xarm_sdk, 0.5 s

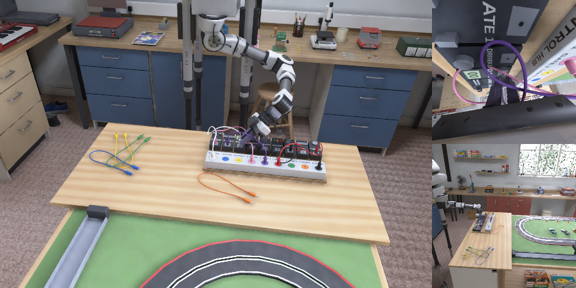R 599 193 66, 25 -65 -72, 93 36 0, 11. Base. Camera 1778 253 890, -80 -12 -58, -16 99 2
arm.set_servo_cartesian([598.6, 193.2, 66.0, -180.0, 44.2, 111.2])
arm.set_gripper_position(87)
base.move(0.0, 0.0, 0.0)

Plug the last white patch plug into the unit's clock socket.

arm.set_servo_cartesian([598.5, 193.2, 46.6, -180.0, 43.9, 111.2])
arm.set_gripper_position(3)
base.move(0.1, 0.2, 0.0)
